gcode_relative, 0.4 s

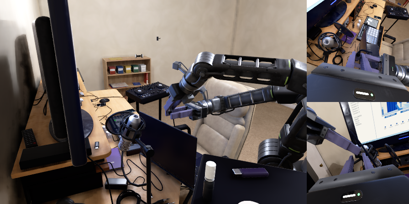R 339 483 423, -6 100 -1, 100 6 -5, 32. L 341 487 456, 66 11 -75, 17 -98 0, 19. Camera -388 861 771, 87 -36 -34, -38 -92 0

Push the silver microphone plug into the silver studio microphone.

T1 G91 G1 X3.3 Y-57.3 Z-4.4
T2 G91 G1 X-2.7 Y23.0 Z9.8 A2.5 B-3.0 C-1.5 S0.0
